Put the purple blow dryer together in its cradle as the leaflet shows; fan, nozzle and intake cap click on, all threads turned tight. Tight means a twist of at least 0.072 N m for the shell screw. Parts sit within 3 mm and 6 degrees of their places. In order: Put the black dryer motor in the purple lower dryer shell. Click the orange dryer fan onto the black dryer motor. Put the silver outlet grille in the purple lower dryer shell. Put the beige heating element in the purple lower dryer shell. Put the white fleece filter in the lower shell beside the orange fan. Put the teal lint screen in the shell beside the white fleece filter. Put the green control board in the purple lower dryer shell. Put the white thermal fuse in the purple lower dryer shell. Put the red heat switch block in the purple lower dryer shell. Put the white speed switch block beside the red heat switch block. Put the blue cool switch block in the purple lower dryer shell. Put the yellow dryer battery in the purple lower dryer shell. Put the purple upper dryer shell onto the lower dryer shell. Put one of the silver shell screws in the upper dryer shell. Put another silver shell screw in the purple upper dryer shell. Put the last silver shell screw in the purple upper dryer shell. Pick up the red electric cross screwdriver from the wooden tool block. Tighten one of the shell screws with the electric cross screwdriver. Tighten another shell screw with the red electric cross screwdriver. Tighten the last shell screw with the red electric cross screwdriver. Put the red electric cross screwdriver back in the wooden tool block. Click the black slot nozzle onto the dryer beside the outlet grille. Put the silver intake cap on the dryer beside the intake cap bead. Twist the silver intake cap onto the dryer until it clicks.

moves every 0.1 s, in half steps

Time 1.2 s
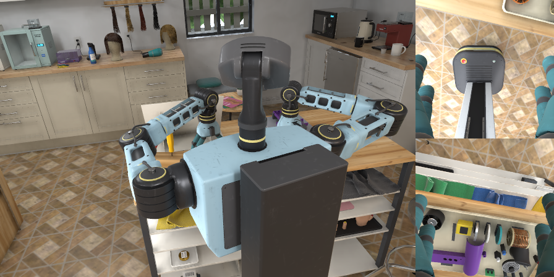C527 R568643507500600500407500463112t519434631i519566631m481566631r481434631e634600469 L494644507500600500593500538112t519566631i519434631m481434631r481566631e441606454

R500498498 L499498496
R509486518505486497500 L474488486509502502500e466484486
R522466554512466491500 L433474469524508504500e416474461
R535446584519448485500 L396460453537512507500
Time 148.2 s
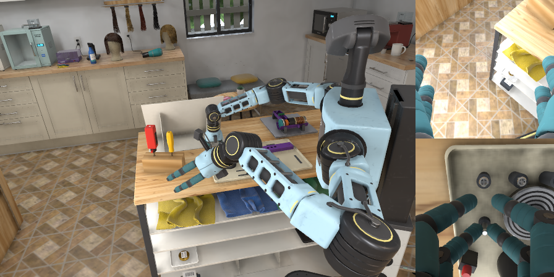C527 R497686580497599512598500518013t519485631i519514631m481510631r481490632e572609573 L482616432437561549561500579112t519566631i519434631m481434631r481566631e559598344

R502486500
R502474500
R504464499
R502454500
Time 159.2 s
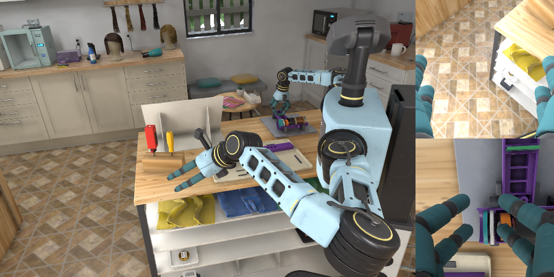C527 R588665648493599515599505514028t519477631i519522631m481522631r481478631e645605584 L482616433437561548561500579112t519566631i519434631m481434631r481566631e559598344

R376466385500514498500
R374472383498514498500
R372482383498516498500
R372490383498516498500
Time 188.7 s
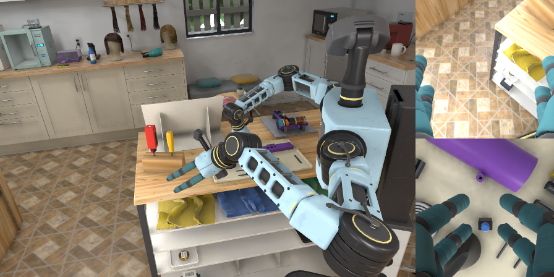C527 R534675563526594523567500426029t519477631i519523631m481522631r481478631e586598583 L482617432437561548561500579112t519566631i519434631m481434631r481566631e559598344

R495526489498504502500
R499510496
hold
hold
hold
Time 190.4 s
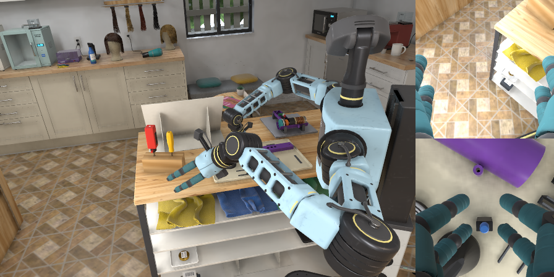C527 R533681563525594523567500426029t519477631i519523631m481522631r481478631e584601582 L482616432437561549561500579112t519566631i519434631m481434631r481566631e559598344

R502534500
R502524500
hold
hold
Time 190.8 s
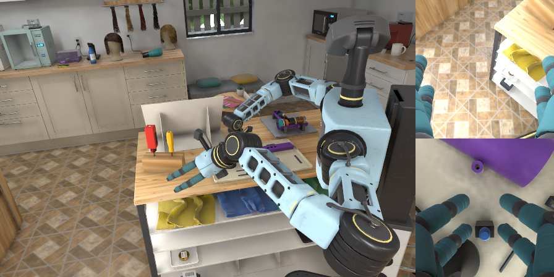C527 R533685563525594523567500426029t519477631i519523631m481522631r481478631e583603581 L482616432437561549561500579112t519566631i519434631m481434631r481566631e559598344

hold
R502500500
hold
hold
Rm500490500r500510500
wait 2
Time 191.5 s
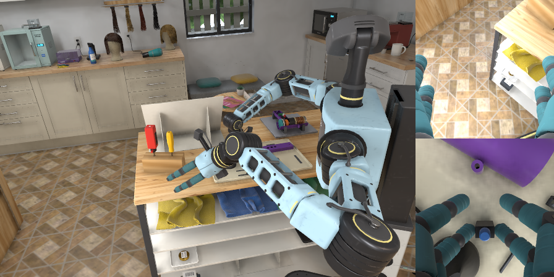C527 R533686563525594523567500426029t519477631i519523631m481517632r481482632e583603581 L482616432437561549561500579112t519566631i519434631m481434631r481566631e559598344

Rm500492499r500508499
R502500500m500488497r500512497
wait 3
Rm500489497
hold
hold
R502494500
R502488500
R502476500
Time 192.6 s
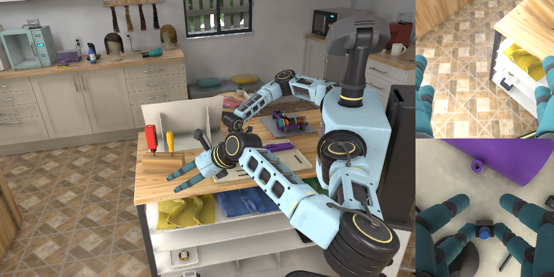C527 R533685563525594523567500426029t519477631i519523631m481517633r481483633e583603581 L482616432437561549561500579112t519566631i519434631m481434631r481566631e559598344

R502464500
R502454502
R502452502
R502464502
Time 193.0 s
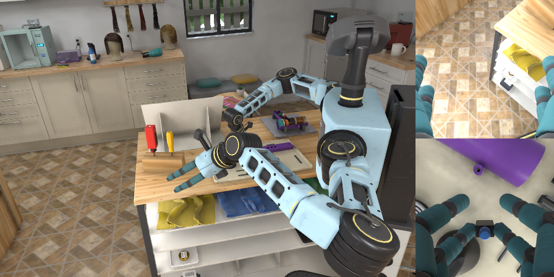C527 R533679563525594523567500426029t519477631i519523631m481517633r481483633e584601582 L482616432437561549561500579112t519566631i519434631m481434631r481566631e559598344

hold
hold
hold
hold
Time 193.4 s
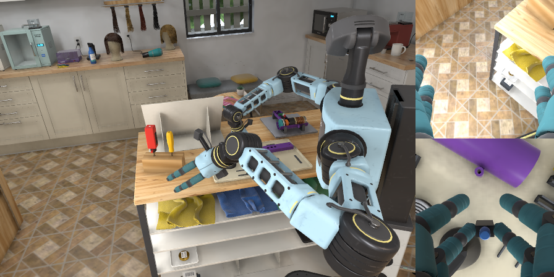C527 R533676563525594523567500426029t519477631i519523631m481517633r481483633e585600582 L482616432437561549561500579112t519566631i519434631m481434631r481566631e559598344

R527492541500488500500
R555484586500476500500
R578476621500466500500e614490542
R586474634500464500500e628490536
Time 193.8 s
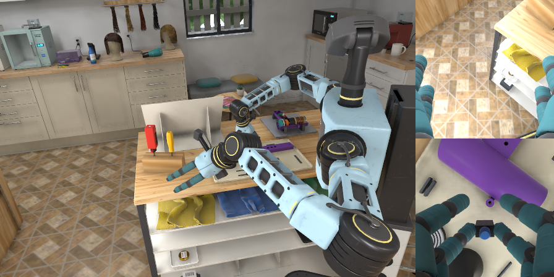C527 R541674576522594525576500435029t519477631i519523631m481517633r481483633e595599586 L482616432437561549561500579112t519566631i519434631m481434631r481566631e559598344

R588474636502464498500
R586476634502464498500
R586476634502462498500
R588476636502462498500
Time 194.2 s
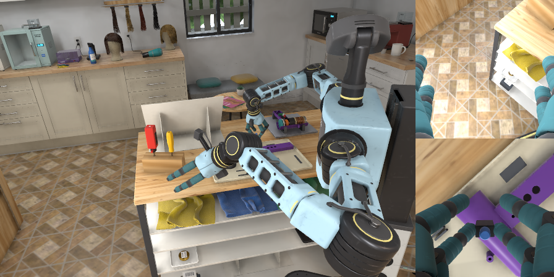C527 R554670598516594529587500451029t519477631i519523631m481517633r481483633e616599590 L482616432437561549561500579112t519566631i519434631m481434631r481566631e559598344

R588474638502462498500
R590474638502462498500
R588474638502462500500
R588474638502462500500
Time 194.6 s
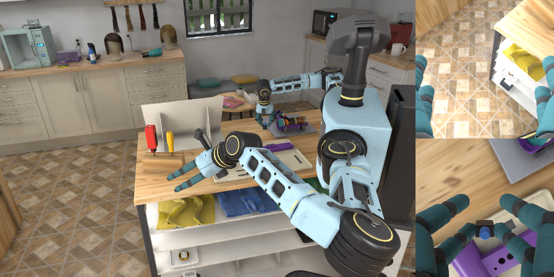C527 R568666620510594532596500471029t519477631i519523631m481517633r481483633e635603588 L482616433437561549561500579112t519566631i519434631m481434631r481566631e559598344

R588474638502464500500
R588472640504464499500e548520480
R588472640504462499500e538518483
R588472638504462499500e521510491
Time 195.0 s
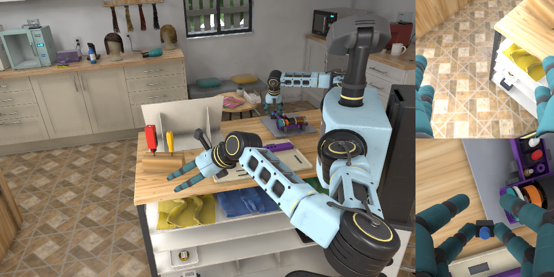C527 R581662642503594533600500491029t519477631i519523631m481517633r481483633e644606584 L482616433437561549561500579112t519566631i519434631m481434631r481566631e559598344

R588474638502462498500e504504498
R586476636502464500500
R578488625502466500500
R568506606504470499500
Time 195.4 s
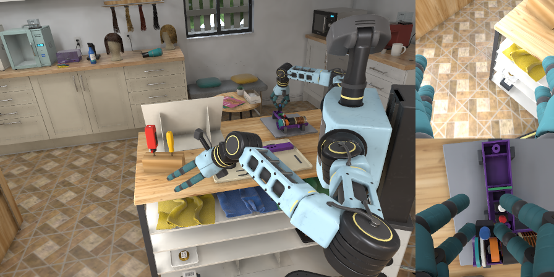C527 R594659663497595532599499511029t519477631i519523631m481517633r481483633e643606585 L482616433437561549561500579112t519566631i519434631m481434631r481566631e559598344

R547532571
R525554539
R512562515504496499500
R505556505
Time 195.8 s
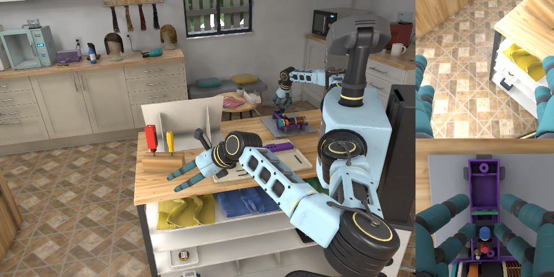C527 R598668670495594533598499517029t519477631i519523631m481517633r481483633e639605586 L482616433437561548561500579112t519566631i519434631m481434631r481566631e559598344

R502536500
hold
R502506498
hold
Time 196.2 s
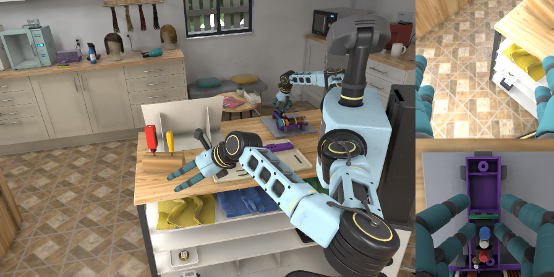C527 R598671671495594534598498518029t519477631i519523631m481517633r481483633e638605587 L482616433437561548561500579112t519566631i519434631m481434631r481566631e559598344

hold
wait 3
R499496496
R499496494
hold
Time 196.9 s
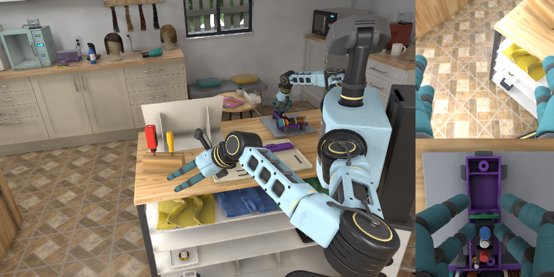C527 R598671670495594534598499518029t519477631i519523631m481517633r481483633e638605586 L482616433437561548561500579112t519566631i519434631m481434631r481566631e559598344

hold
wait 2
R502500498
R502504500
R502508500
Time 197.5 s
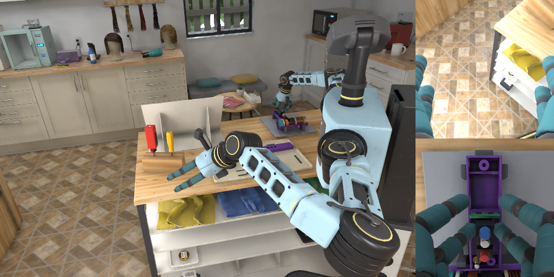C527 R598672670495594534598499518029t519477631i519523631m481517633r481483633e638605586 L482616433437561548561500579112t519566631i519434631m481434631r481566631e559598344

R502508498
R502508498
R502506498
R502506498
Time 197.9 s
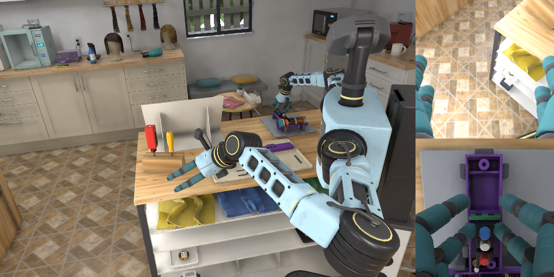C527 R598673670495594534598499518029t519477631i519523631m481517633r481483633e638605587 L482616433437561548561500579112t519566631i519434631m481434631r481566631e559598344

R502504498
hold
R502500498
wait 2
R502500498
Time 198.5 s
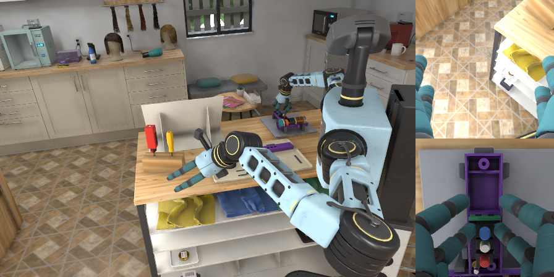C527 R598674670495594534598499518029t519477631i519523631m481517633r481483633e638605587 L482616433437561548561500579112t519566631i519434631m481434631r481566631e559598344

R502504498
R502506498
R502508498
R500506498
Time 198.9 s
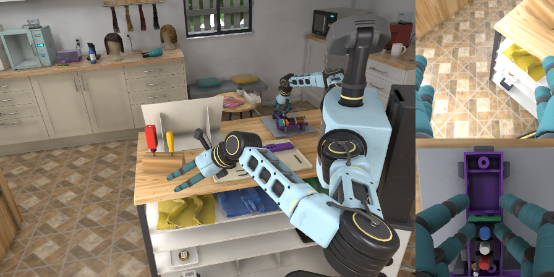C527 R598675670495594534598498518029t519477631i519523631m481517633r481483633e637605587 L482616433437561548561500579112t519566631i519434631m481434631r481566631e559598344

hold
hold
R502498498
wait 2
Rm500508500r500493500
Rm500511500r500489500
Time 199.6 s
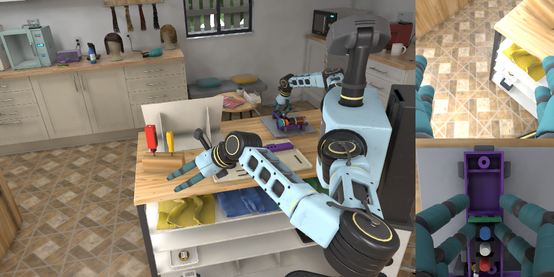C527 R598676670495594534598499518029t519477631i519523631m481518633r481483632e637605587 L482616433437561548561500579112t519566631i519434631m481434631r481566631e559598344

hold
Rm500512500r500488500
Rm500501500r500492500
Rm500496499r500501500
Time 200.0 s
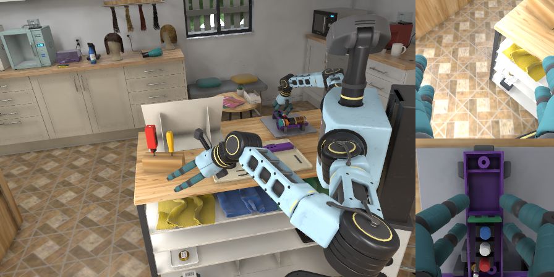C527 R598676670495594534598499518029t519477631i519523631m481528633r481471632e637605587 L482616433437561548561500579112t519566631i519434631m481434631r481566631e559598344

Rr500505499
Rm500496499r500506499
Rm500498499
hold
hold
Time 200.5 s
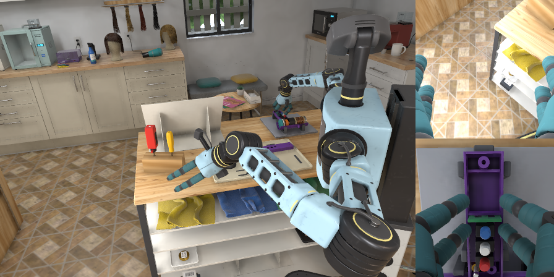C527 R598676670495594534598499518029t519477631i519523631m481523632r481477631e637605587 L482616433437561548561500579112t519566631i519434631m481434631r481566631e559598344

R502486498
R502472498
R502454498
R502444498
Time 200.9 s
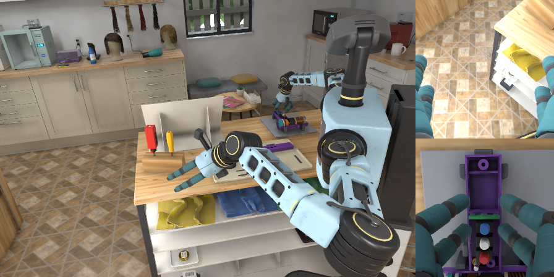C527 R598671670495594534598499518029t519477631i519523631m481523631r481477631e638605587 L482616433437561548561500579112t519566631i519434631m481434631r481566631e559598344

R502454498
hold
hold
hold
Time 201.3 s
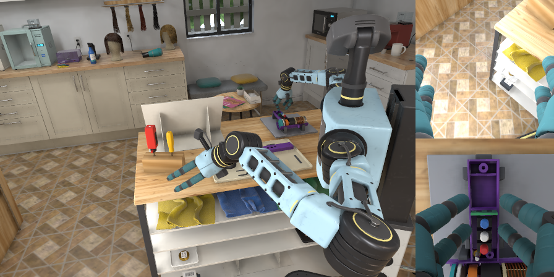C527 R598667670495594534598499518029t519477631i519523631m481523631r481477631e639605586 L482616433437561548561500579112t519566631i519434631m481434631r481566631e559598344

hold
R489484447502518498500t500494500i500506500m500506500r500495500e534516486
R476470394505538495500t500492500i500508500m500508500r500492500e563522472
R467458353509554495500e572526465
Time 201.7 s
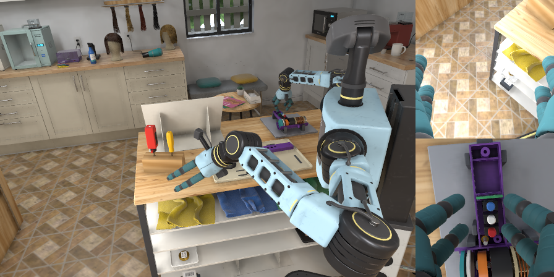C527 R596665661501594535600497507040t519471631i519528631m481528632r481472632e644606584 L482616433437561548561500579112t519566631i519434631m481434631r481566631e559598344

R465456339511562495500e551518473
R465466333511564495500e528508484
R462478331511564493500e504502498
R462488331509566493500
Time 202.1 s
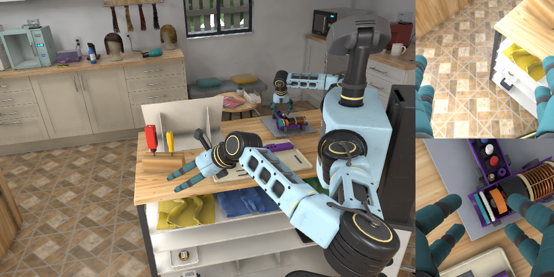C527 R590660635516591539596495472045t519469631i519531631m481530631r481469631e651609581 L482616433437561548561500579112t519566631i519434631m481434631r481566631e559598344

R462494329509566493500
R462498329509566493500
R462500327509566491500
R462500329507566491500
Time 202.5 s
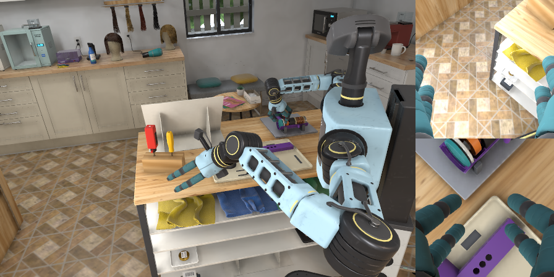C527 R584659608532588536580495440045t519469631i519531631m481531631r481469631e644606584 L482616433437561548561500579112t519566631i519434631m481434631r481566631e559598344

R464502329507566491500
R464506331507564491500
R464514331507564491500e372468522 Le500500502
R465528333507564493500e367468513
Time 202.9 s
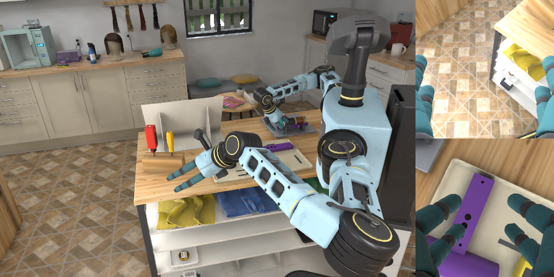C527 R578661581546585526554496416045t519469631i519531631m481531631r481469631e627602589 L482616433437561548561500579112t519566631i519434631m481434631r481566631e559598344

R467540337507564493500e361478502
R468554343507562493500
R471564354505558493500
R480572390503544496500
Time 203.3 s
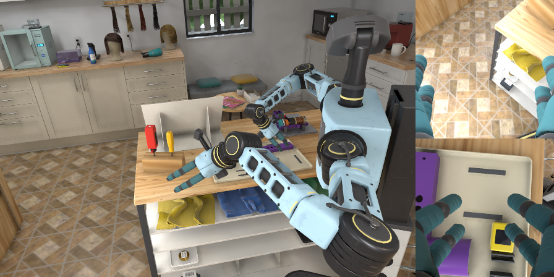C527 R572669557556581514524500403045t519469631i519531631m481531631r481469631e604599589 L482616432437561548561500579112t519566631i519434631m481434631r481566631e559598344

R489572433
R496554466498514500500
R500530486
hold
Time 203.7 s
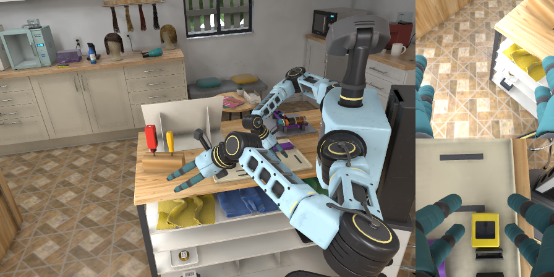C527 R571677550558581509516500401045t519469631i519531631m481531631r481469631e596602587 L482616432437561548561500579112t519566631i519434631m481434631r481566631e559598344

hold
hold
R502500500
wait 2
R502502502
hold
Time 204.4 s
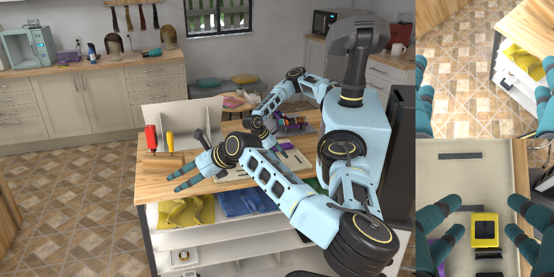C527 R571678550558581509515500401045t519469631i519531631m481531631r481469631e596602587 L482616432437561549561500579112t519566631i519434631m481434631r481566631e559598344

hold
hold
hold
R502510500502500500500
R502522500502500498500
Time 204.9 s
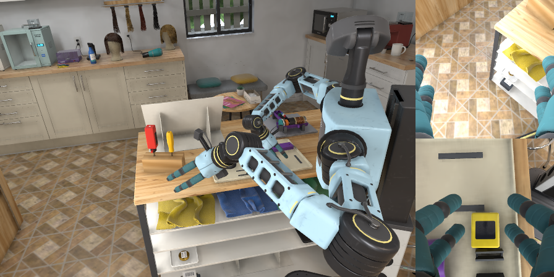C527 R571678551558581509515500401045t519469631i519531631m481531631r481469631e596603587 L482616432437561549561500579112t519566631i519434631m481434631r481566631e559598344

R502532500
R502534500
R502528500
R504520499
